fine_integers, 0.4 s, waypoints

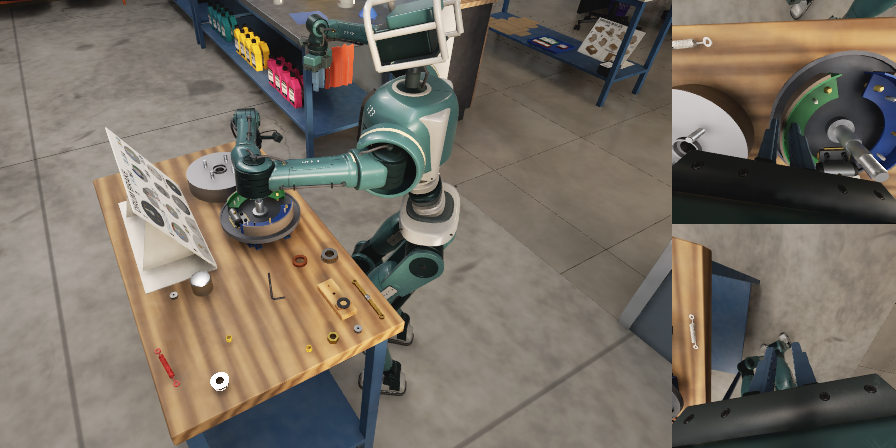R 385 -358 204, -1 1 -100, -33 -95 -1, 22. L 457 105 99, 0 1 -100, -48 88 0, 15. Base. Camera -56 1154 947, 18 -72 -67, -97 -24 1
38488,-35835,20375,-30901,5188,164,2238,45741,10538,9861,-7811,30391,87,1474,0,0,0

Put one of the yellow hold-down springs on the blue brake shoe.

38456,-35824,20404,-30900,5187,162,2238,45752,14752,16870,-13284,28407,59,1974,0,-4,0
